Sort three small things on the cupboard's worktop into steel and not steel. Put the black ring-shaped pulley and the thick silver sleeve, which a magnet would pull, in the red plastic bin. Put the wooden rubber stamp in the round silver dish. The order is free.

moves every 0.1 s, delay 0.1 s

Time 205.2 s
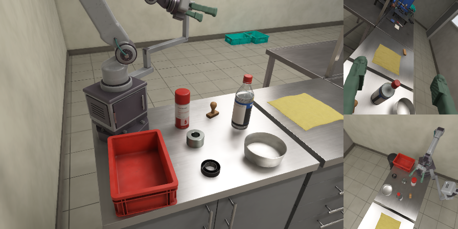C535 R532560488592534521533465412100

hold
R503509501499500503500
R508523501498500509500
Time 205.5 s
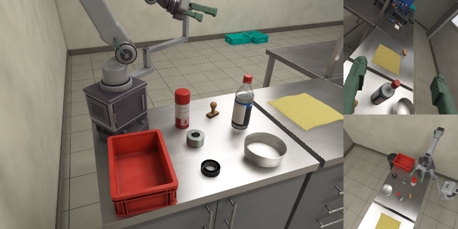C535 R532560488592534521533465412100

R511536502498501513500
R511544502498501515500
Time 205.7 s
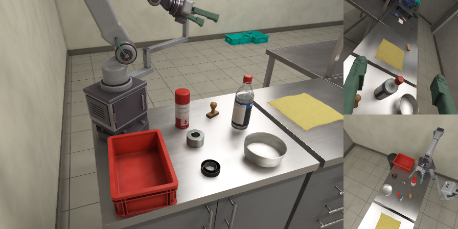C535 R534566489589542520536466413100

R509548501497500516500
R507549500497500517500
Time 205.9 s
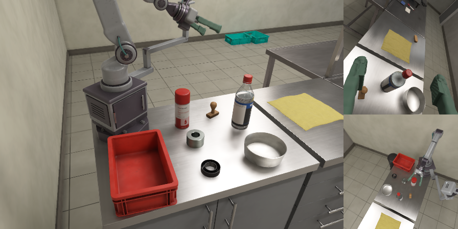C535 R537577489583553519539469413100

R506549500497501517500
R505550500497501517465
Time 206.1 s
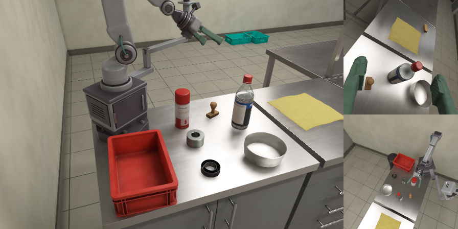C535 R538588489576563517543472414100

R504550500497501516500
R504551500497502516500
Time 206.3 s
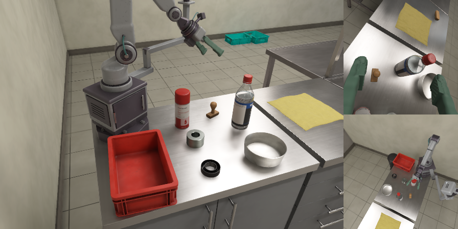C535 R539599489567573515545476414095

R504551500498502515500
R504551500498501514500
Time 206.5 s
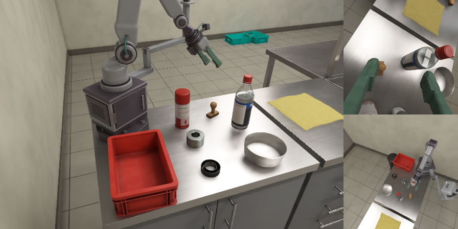C535 R540610489558581512547479414065

R505550500498501512500
R507549500499502509500
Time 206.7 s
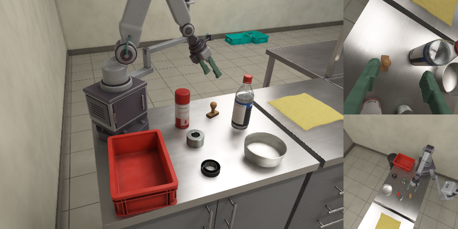C535 R541622489550586511548483414065

R508548501500502506500
R507546501501502503500
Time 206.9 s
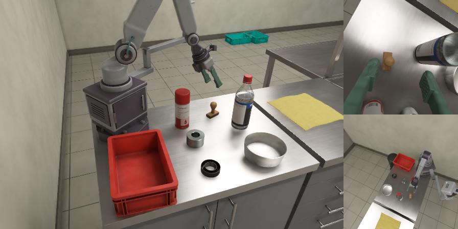C535 R543633489544589509548485413065

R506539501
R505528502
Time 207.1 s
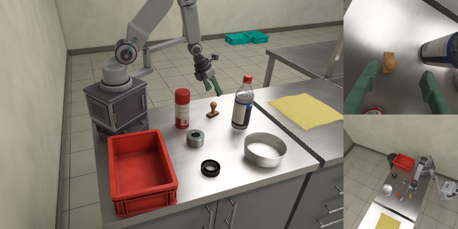C535 R544643489543590509547487413065

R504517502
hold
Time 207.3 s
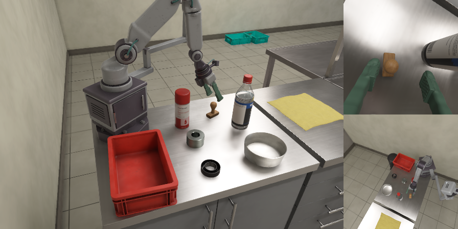C535 R545648490543590509547487412065

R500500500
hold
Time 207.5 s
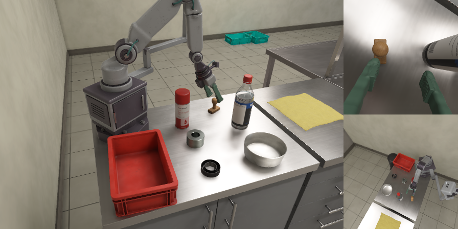C535 R545649490543590509547487413065

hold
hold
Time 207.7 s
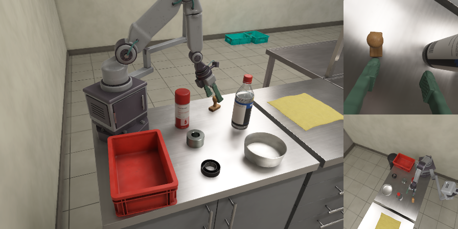C535 R545649490543590509547487413065

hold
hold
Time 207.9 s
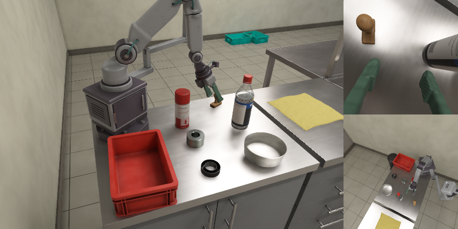C535 R545649490543590509547487413065

R502500511
R503500522501500501500
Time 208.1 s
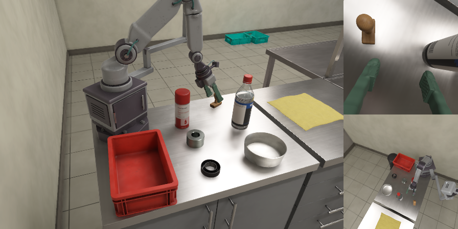C535 R545649490543590509547487412065

R504500528501500500500
R505500528501500499500
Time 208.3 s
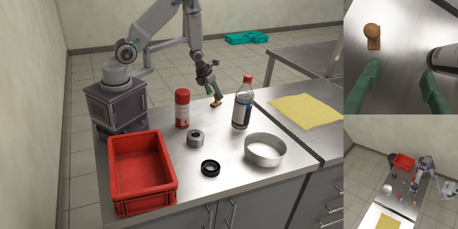C535 R546649496543590510547488412065

R505501524501500498500
R505502518502500498500
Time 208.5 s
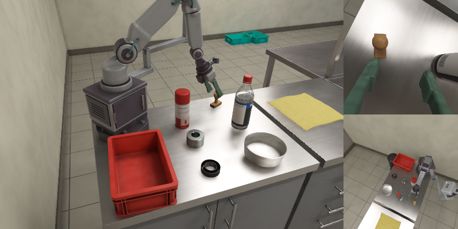C535 R547649502544589510546488412065

R503501509501500498500
hold
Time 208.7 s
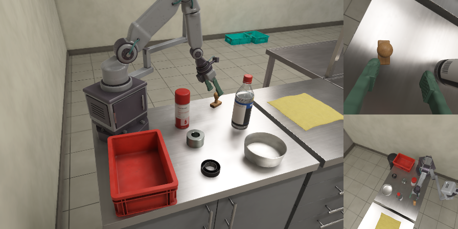C535 R548649505545589511546488412065

hold
R500500500
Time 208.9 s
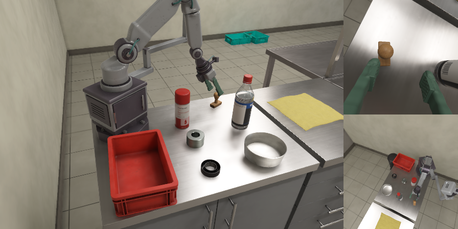C535 R548649506546588511546487412065

R500500501500499501500
R503500509500493501500
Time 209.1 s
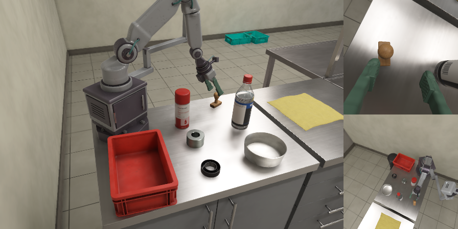C535 R548649506545588511546487412065

R507500516500488501500
R507501519500486500500
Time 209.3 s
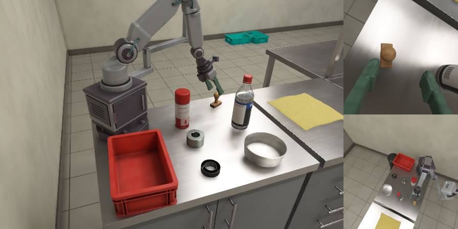C535 R549649508544589514552488416065

R506500517500487499500
R504500510
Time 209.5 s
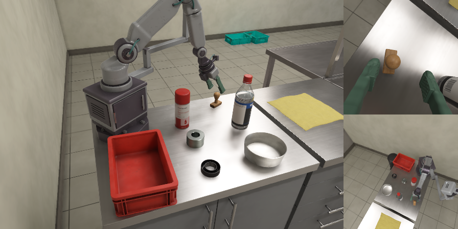C535 R551649512542589519561488421065

R501500503500498500500
hold
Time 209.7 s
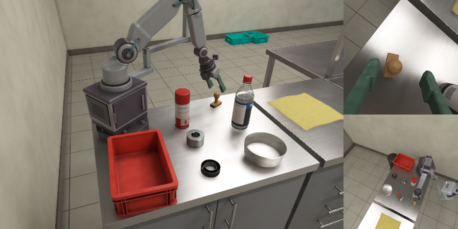C535 R551649514542589520564487424065

hold
R502512503501500500500
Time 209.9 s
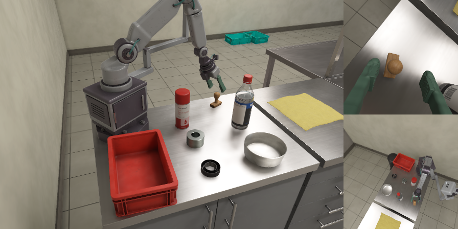C535 R551649514542589520564487424065

R505525505
R505528505
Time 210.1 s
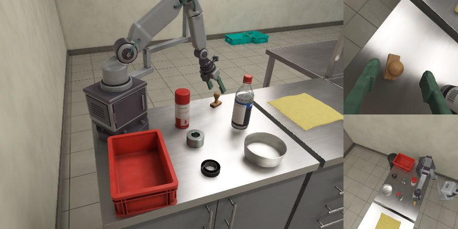C535 R552653515541589521564488424065

R504524504
R503519503
